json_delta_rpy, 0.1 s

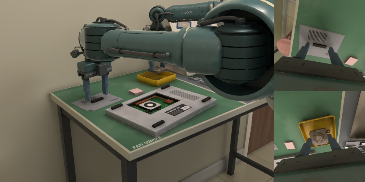R 598 -181 63, 0 0 -100, 0 -100 0, 54. L 609 122 31, 0 0 -100, 0 -100 0, 64. Base. Camera -198 721 425, 66 -65 -36, -71 -71 -2

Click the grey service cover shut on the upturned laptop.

{"right": {"grip": 0.45}, "left": {"position": {"x": 0.1, "y": 0.4, "z": -4.9}}}
